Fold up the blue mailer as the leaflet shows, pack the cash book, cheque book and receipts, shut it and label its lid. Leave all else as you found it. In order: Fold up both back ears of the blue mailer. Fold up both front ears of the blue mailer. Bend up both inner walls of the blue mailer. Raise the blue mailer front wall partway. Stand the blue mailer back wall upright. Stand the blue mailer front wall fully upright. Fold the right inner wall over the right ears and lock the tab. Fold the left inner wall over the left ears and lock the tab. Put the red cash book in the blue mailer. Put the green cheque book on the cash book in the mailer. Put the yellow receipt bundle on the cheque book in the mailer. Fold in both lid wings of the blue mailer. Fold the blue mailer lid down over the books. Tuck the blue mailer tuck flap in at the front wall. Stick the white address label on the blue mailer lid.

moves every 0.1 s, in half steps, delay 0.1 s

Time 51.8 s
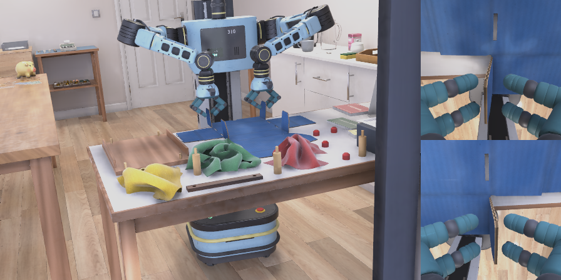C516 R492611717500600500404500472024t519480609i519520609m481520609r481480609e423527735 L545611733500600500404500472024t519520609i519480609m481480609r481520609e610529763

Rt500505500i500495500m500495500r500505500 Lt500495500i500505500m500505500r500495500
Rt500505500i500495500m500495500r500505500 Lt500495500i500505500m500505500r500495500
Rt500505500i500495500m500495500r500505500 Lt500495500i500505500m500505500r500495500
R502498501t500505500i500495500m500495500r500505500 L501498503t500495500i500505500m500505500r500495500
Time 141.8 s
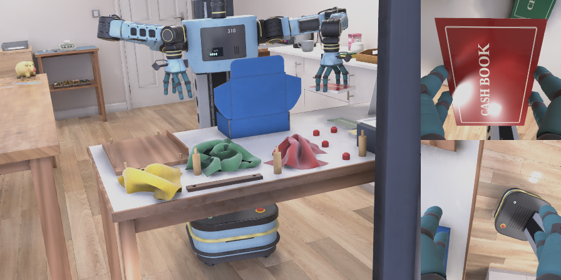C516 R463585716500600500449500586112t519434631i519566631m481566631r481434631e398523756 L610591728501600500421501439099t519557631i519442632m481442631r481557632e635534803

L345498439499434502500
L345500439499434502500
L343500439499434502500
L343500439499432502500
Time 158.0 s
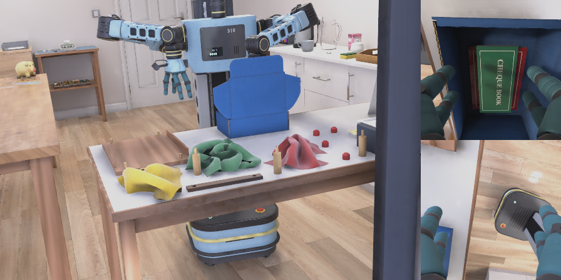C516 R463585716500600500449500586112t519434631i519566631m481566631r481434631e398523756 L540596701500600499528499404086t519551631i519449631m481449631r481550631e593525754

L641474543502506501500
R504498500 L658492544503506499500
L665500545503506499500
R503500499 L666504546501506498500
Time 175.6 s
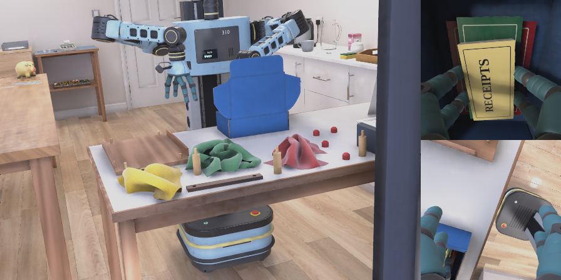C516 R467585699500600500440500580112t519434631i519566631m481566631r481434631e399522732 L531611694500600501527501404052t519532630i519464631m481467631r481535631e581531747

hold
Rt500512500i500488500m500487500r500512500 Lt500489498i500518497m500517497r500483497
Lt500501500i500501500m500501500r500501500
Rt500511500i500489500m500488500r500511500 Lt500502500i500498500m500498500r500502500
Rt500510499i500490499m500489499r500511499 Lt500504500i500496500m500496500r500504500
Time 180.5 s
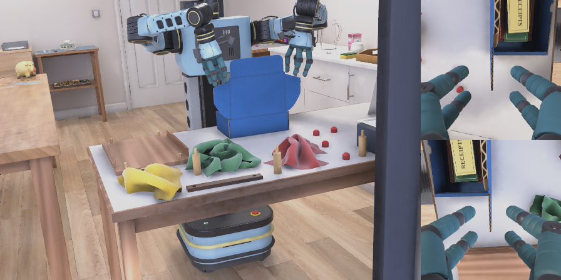C516 R503568666520598508526502404036t519474631i519526631m481526631r481474631e434524713 L571568686479598496474498596046t519530631i519467632m481467632r481532631e603528761

R506536505 L492536503i500505500m500505500r500495500
R503520504 Lt500493498i500508498m500508498r500491498
Lt500499500i500503500m500502500r500497500
hold
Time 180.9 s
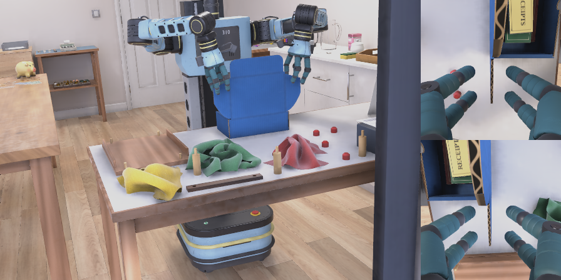C516 R504574667520598508526502404036t519474631i519526631m481526631r481474631e434526712 L570574686479598497474498596033t519524630i519475631m481475631r481525631e604530761

Li500498500m500498500
Lt500501500i500499500m500499500r500501500
Rt500505500i500495500m500495500r500505500 Lt500495500i500505500m500505500r500495500
Li500505500
Rt500505500i500495500m500495500r500505500 Lt500495500i500505500m500505500r500495500
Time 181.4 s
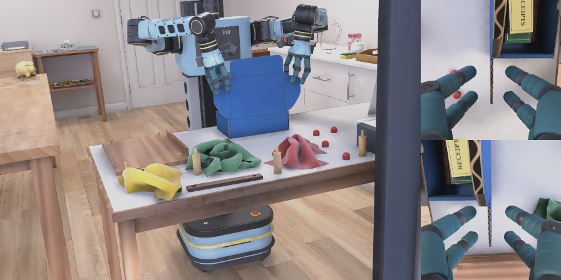C516 R504574667520598508526502404031t519477631i519524631m481524631r481476631e434526712 L570574686479598496474498596031t519523631i519476631m481476631r481524631e604530761

Rt500505500i500495500m500495500r500505500 Lt500495500i500505500m500505500r500495500
Rt500505500i500495500m500495500r500505500 Lt500495500i500505500m500505500r500495500
Rt500505500i500495500m500495500r500505500 Lt500495500i500505500m500505500r500495500
Rt500505500i500495500m500495500r500505500 Lt500495500i500505500m500505500r500495500
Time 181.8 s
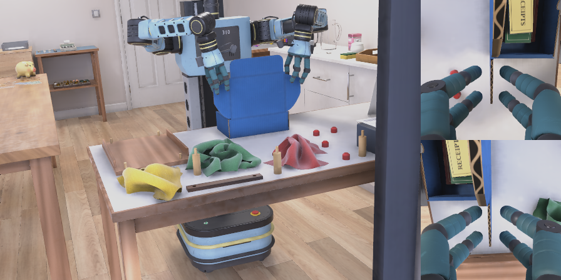C516 R504574667520598508526502404019t519483631i519518631m481518631r481482631e434526712 L570574686479598496474498596019t519517631i519482631m481482631r481518631e604530761

Rt500505500i500495500m500495500r500505500 Lt500495500i500505500m500505500r500495500
Rt500505500i500495500m500495500r500505500 Lt500495500i500505500m500505500r500495500
Rt500505500i500495500m500495500r500505500 Lt500495500i500505500m500505500r500495500
Rt500505500i500495500m500495500r500505500 L499500502t500495500i500505500m500505500r500495500
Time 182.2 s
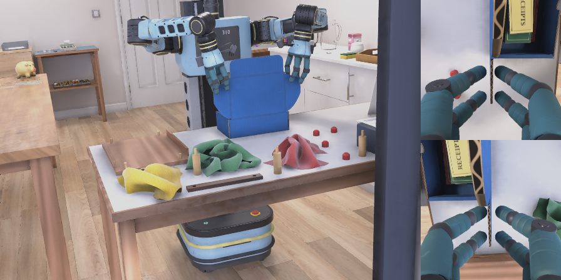C516 R504574667520598508526502404008t519489631i519513631m481513631r481488631e434526712 L570574686479598496474498596007t519511631i519488631m481487631r481512631e604530761

Rt500505500i500495500m500495500r500505500 Lt500495500i500505500m500505500r500495500
Rt500505500i500495500m500495500r500505500 Lt500495500i500505500m500505500r500495500
Rt500499500i500498500m500499500r500505500 Lt500498499i500502499m500502499r500499499
Rt500503498i500495498m500495498r500504498 Lt500496498i500507497m500506497r500494497
Rt500507496i500490495m500490495r500508495 Lt500493496i500512494m500511494r500490495
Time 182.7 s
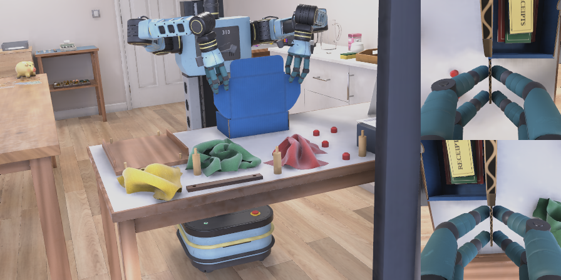C516 R504574667520598508527502404000t519492632i519509632m481509632r481492632e434526712 L570574686479598496474498596000t519507632i519491632m481491632r481508632e604530761

Rt500510495i500487493m500487493r500511493 Lt500491496i500513494m500513494r500488494
Rt500509496r500511494 Li500513494
R498498508499518502500 L496498509501482498500t500492496
R498496519497548505500m500489495 L491498518503448495500
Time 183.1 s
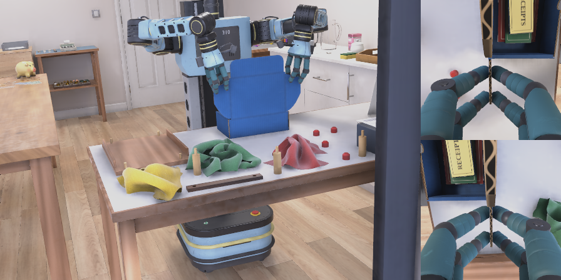C516 R504574667520598508527502404000t519493630i519507631m481507630r481493630e434526712 L570574686479598496474498596000t519506631i519492631m481493631r481507630e604530761

R497496530497576507500t500508497 L484496528502418492500
R500496538497594507500 L480498533502400492500
R503498541497602505500 L476498533500394491500
R509500542497606505500e495468511 L470500530499394493500
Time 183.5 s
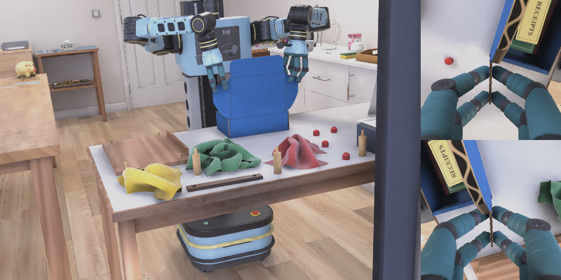C516 R504574670518598500492501400000t519493631i519507630m481508631r481494630e430523714 L568574689485598491441499580000t519507631i519493631m481492631r481507630e607529764

R512500541496608503500i500489495m500487494r500510496 L467500528498394495500
R516502541496608500500 L466502526496392498500
R519504540495608497500 L463504522496392500500
R522506537495608496500 L464506520492392503500e483478490
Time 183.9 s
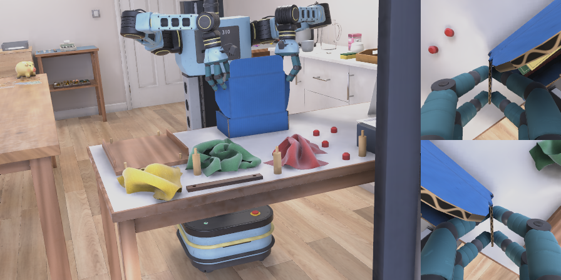C516 R505574676512599488437498422000t519494631i519508630m481508631r481494630e429518716 L564574693496599484406502533000t519506631i519493631m481492631r481506630e608526766

R523508535495606491500 L463508518491392505500
R525510532495606487500e528472507 L464510514489394510500
R521510526495588487500e524480505 L471508510489412510500
R512508517498556490500 L482506505492442507500
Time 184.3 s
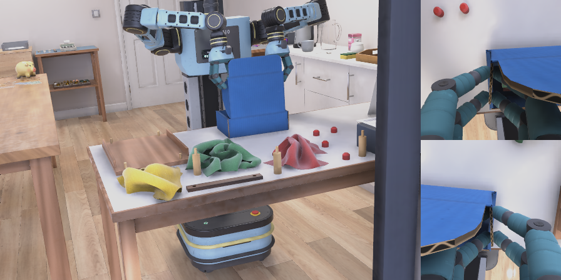C516 R509575681507598479404500471000t519494631i519508630m481508631r481494631e433514716 L558575696506598479404500473000t519507631i519493630m481492631r481506630e606522765

R506506510500528496500 Li500510495m500513493r500491495
R503504504
L502502501
hold
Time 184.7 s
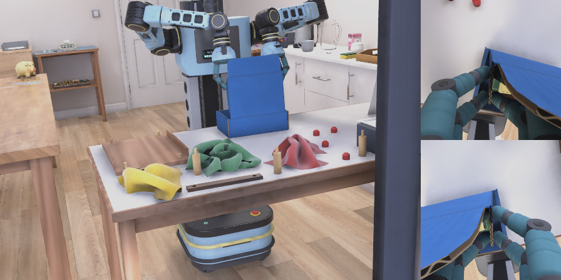C516 R510575683505597475400504496000t519494631i519507630m481508631r481494631e434512717 L555575696509597476413496451000t519507631i519493630m481492631r481506630e604522764

Rt500505497i500491496m500489495r500507496 Lt500493497i500507497m500510495r500493497
Rt500502499i500497499m500496498r500503499 Lt500498499i500502499m500504499r500498499
Rt500499500i500501500m500501500r500499500 Lt500501500i500499500m500499500r500501500
Rt500497500i500503500m500503500r500497500 Lt500503500i500497500m500497500r500503500
R499502502t500495500i500505500m500505500r500495500 Lt500504500i500495500m500496500r500505500
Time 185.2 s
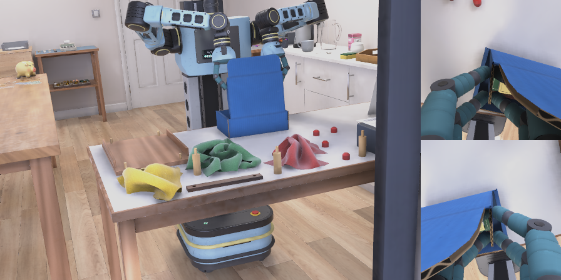C516 R510575683505597476400504496000t519493630i519509631m481510631r481493631e435512717 L555575696509597477413496450000t519509631i519492630m481490632r481507630e604522764

Rt500494500i500506500m500505499r500494500 Lr500504500
Rr500495500 Li500498500
Ri500501500 Lt500501500m500500499
R498496504500498500500 L498496504500502500500
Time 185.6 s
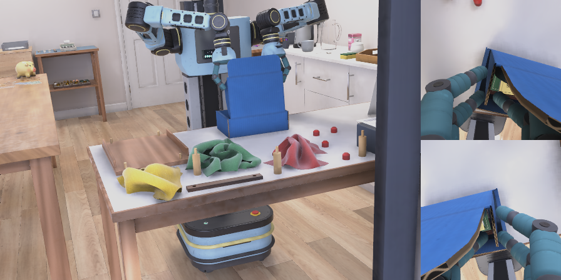C516 R510576683505597476400504496011t519487630i519514631m481517631r481488631e434512717 L556576696508597477413496450008t519512631i519488630m481485632r481511630e604522764

R496480509500494500500r500501500 L499480511501510498500
R491462518499486502500t500503499i500495498m500493498r500506498 L499462517501518498500m500502499
R487446523498482504500t500506498i500490496m500488496r500511496 L500448522502522496500
R488444525498480504500t500507497i500489495m500487495r500512495 L500446524502524496500
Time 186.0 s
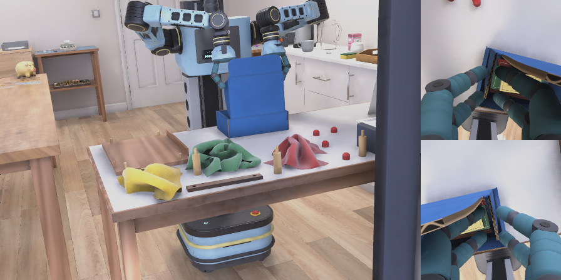C516 R510573684505597477400504493011t519486630i519514630m481517631r481488630e433511718 L556573697508597477411496454009t519513631i519488630m481485631r481511630e605521765

R491458520t500497501i500502501m500502501r500495502 L500458518
Rr500491503 L499478511501510498500t500501500r500501500
Rm500505503 Li500499500r500502500
Rt500498501 Lr500502501
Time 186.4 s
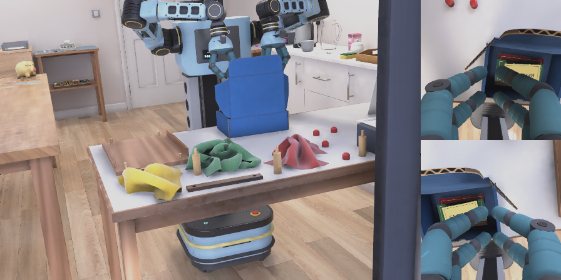C516 R508566687506597476401502484007t519488630i519511630m481512630r481490630e431509719 L556566700507597477407498463009t519513631i519488630m481486631r481511630e606519767

Li500498501
Lr500501501
hold
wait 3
R488494479516516476500t500488500i500512500m500512500r500487500 L519494487501484529500t500512500i500488500m500488500r500512500
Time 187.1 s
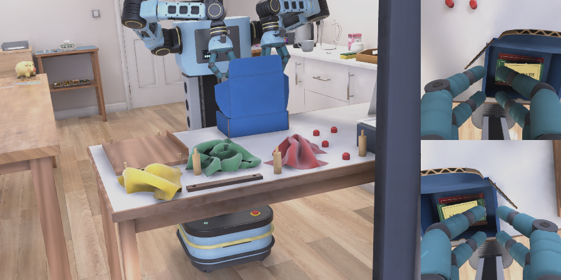C516 R508566687506597476401502484013t519486631i519514631m481514631r481486631e431509719 L556566700507597477407498464012t519514631i519486631m481486631r481514631e606519767

R478490454534534452500t500486500i500514500m500514500r500486500 L542490473503466559500t500514500i500486500m500486500r500514500
R467488434549546435500r500488500 L560488462508452581500t500512500
R464488427558552430500 L567488457513448588500
R463488425563552433500e445566498 L568488455520448589500
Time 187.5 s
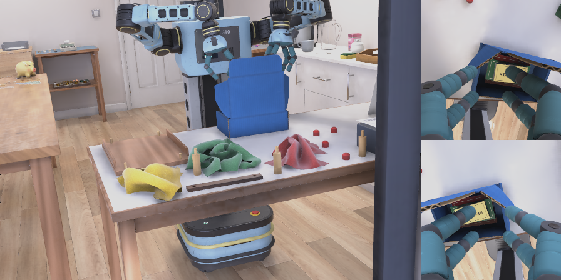C516 R506565682523597489403523500036t519473631i519526631m481525631r481474631e423515719 L560565697486597479416477451035t519526631i519475631m481475631r481525631e611524771

R464490427568550437500e464564496 L567490457524450589500
R467506434564542444500e482564491 L563506461527458582500
R473530445558534452500e494562488 L553530468526466570500
R482558467539522470500 L534558481518478546500
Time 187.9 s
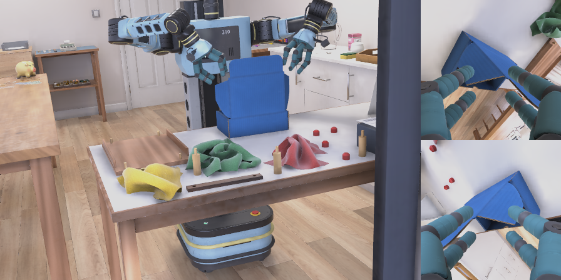C516 R501563670556582511422548539040t519472631i519528631m481528631r481472631e416526718 L570563689446582481452452427040t519528631i519472631m481472631r481528631e615533774

R495574487521512484500 L511574492
R516562508 L481564498
R537540520 L459542498501498503500
R545520530 L446520501
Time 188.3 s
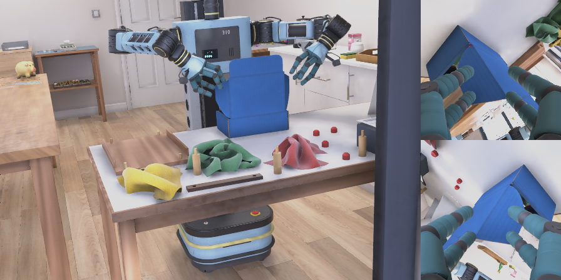C516 R500573666568571519433550555040t519472631i519528631m481528631r481472631e415533717 L573573686432571482470450419040t519528631i519472631m481472631r481528631e616540773

R543512536 L445512509e499500497
R529512545 L451510523e505498507
R517516552 L459514536e513500519
R503526559 L468526549
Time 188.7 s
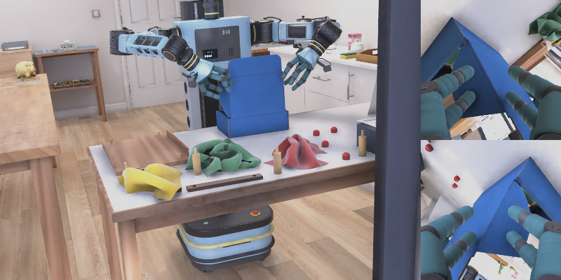C516 R507577671568571519433550555040t519472631i519528631m481528631r481472631e416534717 L565577687432571482470450419040t519528631i519472631m481472631r481528631e616541773

R492536563 L472536558
R489546561498498499500 L479546559498504499500m500500501
R489554557492492498500 L482554556494508499500
R490556548482480496500 L484556548482518496500
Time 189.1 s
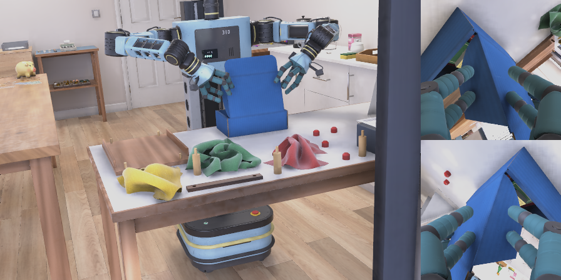C516 R507582681568571518433550555040t519472631i519528631m481528631r481471631e410535719 L560582695432571481470450419040t519528631i519472631m481472631r481528631e619542779

R494556541473470492500 L486556540472530493500m500501500
R492554531467464491500 L492552531465536490500
R489548523467464491500r500502500 L497550525467536491500
R489534515475474492500 L500534518477526493500
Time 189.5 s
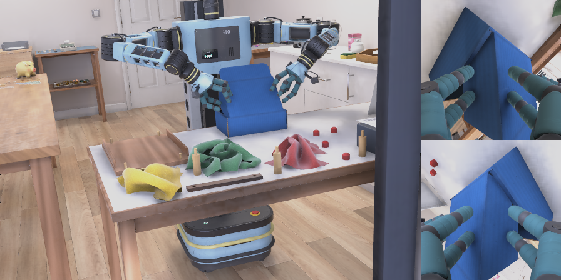C516 R506591688568570519429559538040t519472631i519528631m481528631r481470631e406539722 L558591702432571481458441431040t519528631i519472631m481472631r481529631e622546784

R494518508r500503500 L502520510487514496500
Rr500504500 Lr500496499
Rr500505500
R499500502r500506499 Lr500495499
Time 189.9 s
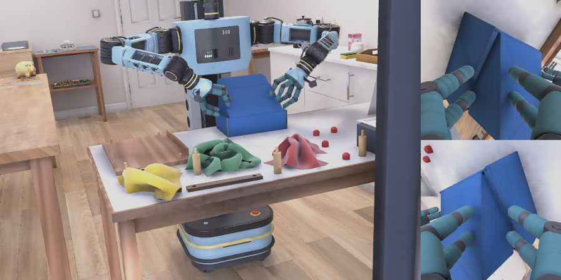C516 R504595689569570519427565524040t519472631i519528631m481528631r481469631e405542722 L558595704432570482449436443040t519528631i519472631m481472631r481531631e622548786

Lr500495499
Rr500506499 L503492495485514499500t500512500i500488500m500488500r500508500
Rr500506499 L507480481457538497500t500520500i500480500m500480500r500519500
Rr500506499 L510468469431560496500r500520500
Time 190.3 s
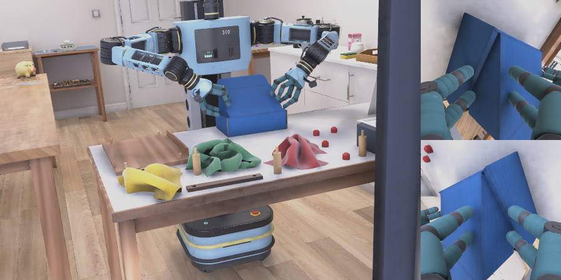C516 R504595689569570519427565523040t519472631i519528631m481528631r481470631e405542722 L558595704431570481448435445044t519531631i519470631m481470631r481531631e622549786

Rr500507499 L514462462416572495500r500512499
L510460456410574495500e486514473
L504462451406574493500r500501500
Rr500507499 L478472443418560494500
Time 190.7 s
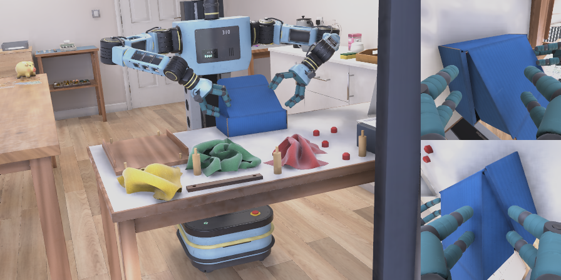C516 R505595689569570519427565524040t519472631i519528631m481528631r481471631e405542722 L560590698426564480436424497078t519548631i519453631m481453631r481548631e621551783

L440490431444540496500
Rr500507499 L405506426
L384520427487508498500
Rr500508498 L378530444494502499500
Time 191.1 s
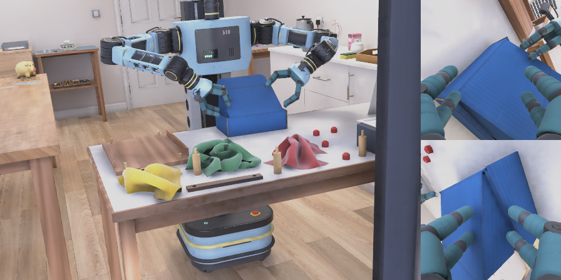C516 R505595689569570519427565524040t519472631i519528631m481528631r481471631e405542722 L553587687421558479439432541079t519548631i519452631m481452631r481549631e614554773

L382540464494500499500
R483480499 L404546487492500498500
R458446491 L439546507490502498500
R440418505503508512500e463460531 L468536516490504498500
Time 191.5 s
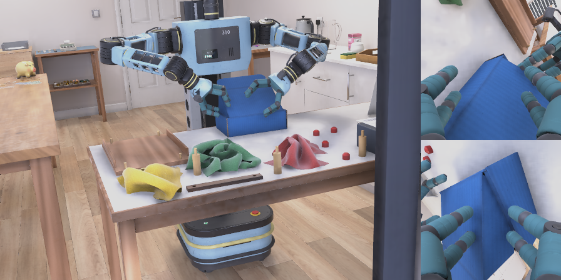C516 R504595689569570519427565524040t519472631i519528631m481528631r481473631e405542723 L534593679421557479440434545079t519548631i519452631m481452631r481549631e605558763

R438408537511524532500r500503500e460446537
R449412575522542552500r500498501 Lr500499500
R459422605525560568500r500495501
R468430622523572577500r500494501 Lr500496500
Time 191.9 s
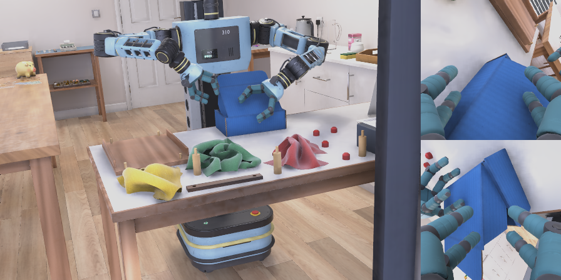C516 R494582693560578516423553535040t519472631i519528631m481528631r481478630e398534728 L530597681421557478440436548079t519548631i519452631m481452631r481551631e604560763

R471436630518580579500 L501504503498500499500
R495446631513580575500 Lr500495501
R535458625513574566500e604394463
R578472615515564556500e647390453 Lr500494501
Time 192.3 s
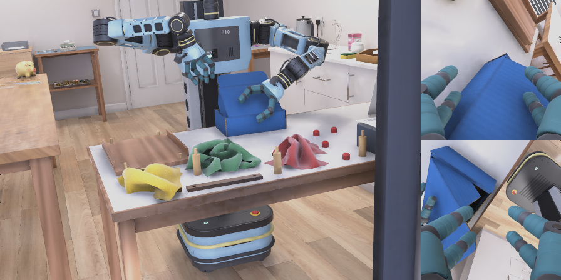C516 R490572710533594509428519567040t519472631i519528631m481528631r481473631e400523730 L530597681421557478441436549079t519548631i519452631m481452631r481551630e604560763

R613484603517554544500 Lr500493501
R633492597519548535500
R643496595518544531500 Lr500492501
R621498580516536523500 L500502504
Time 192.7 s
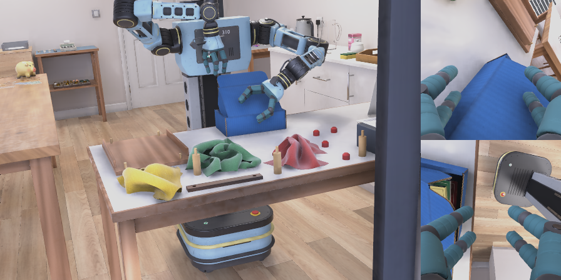C516 R504567730504599511457492590040t519472631i519528631m481528631r481472631e426507722 L530597681421556477441436549079t519548631i519452631m481452631r481551631e604560763

R579500553511522514500 Lr500491501
Lr500491501
Lr500491501
hold
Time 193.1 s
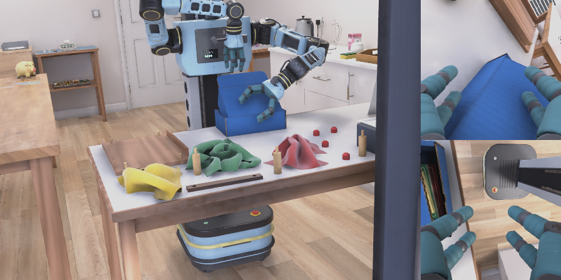C516 R519567739495598517473482595040t519472631i519528631m481528631r481472631e447503721 L530597681421556477441436548079t519548631i519452631m481452631r481550631e604560764

hold
R508512484508504502500t500505500i500495500m500495500r500505500 L495504506503502499500
R515524469513506504500 L491502509504504500500r500492500
R515532465512506503500t500505500i500495500m500495500 L490502511507502499500r500492500
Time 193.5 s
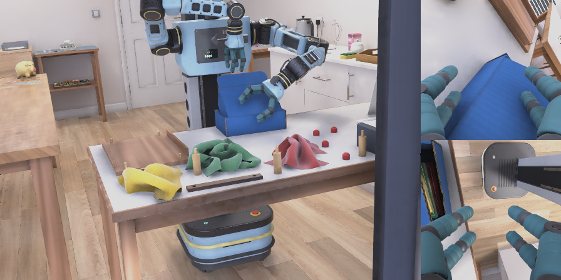C516 R520567740495598518473481595040t519472631i519528631m481528631r481472631e447503721 L530597681421556477441436549079t519548631i519452631m481452631r481549631e604560764

R509536476t500501500i500499500m500498500r500501500 L493502510507500499500
R503550495495502497500t500504499i500494498m500493498r500506498 Lr500495500
R497562512483500494500t500502500i500498500m500498500r500502500 L497502507503498499500r500497501
R494568517475500492500t500503499i500496499m500495499r500504499e507488508
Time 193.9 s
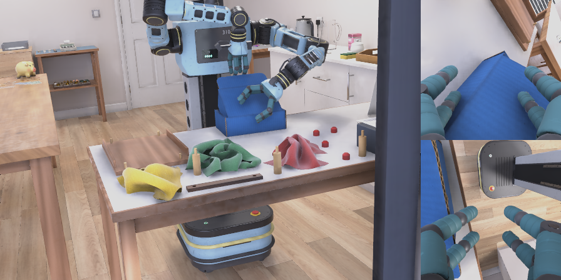C516 R522574735494597524477476594029t519477631i519523631m481522631r481477631e450508718 L529597682420557480441434546079t519548631i519452631m481452631r481544631e604560763

R494566513470500493500t500504499i500491498m500491498r500507499 Lr500500501
R496566503469500492500t500505499i500488497m500488497r500509498 Lr500504500
R501568494467500491500t500501500i500493498m500494498r500505499 Lr500505499
R502566486465500490500t500496501i500499500m500501500r500498501 Lm500502500r500505499
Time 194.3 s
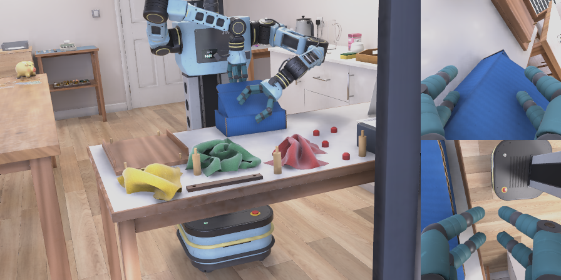C516 R522585737498600508476491597011t519487628i519514629m481513629r481488628e451505720 L529597682420557480441434546079t519548631i519452631m481450631r481543632e604560763

R505564480467500491500t500493502i500504501m500505501r500494502
R507558470475500492500t500491503i500505502m500505502r500491503 Lm500506501
R509550462i500505502m500504502 Lm500510501
R507534466t500490503m500503501r500489503 Lm500513502
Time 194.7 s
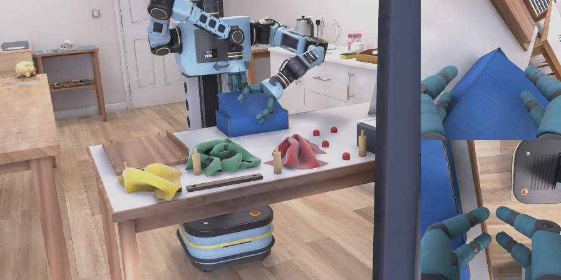C516 R522595735503599489476511597007t519491627i519514629m481515629r481493627e457502723 L530597682421557480441435548079t519548631i519452631m481443629r481547631e604560763

Ri500503501m500503501r500491503 Lm500514502
Rt500495502 Lm500514502
R499500497m500502500 Lm500514502
Rr500496501
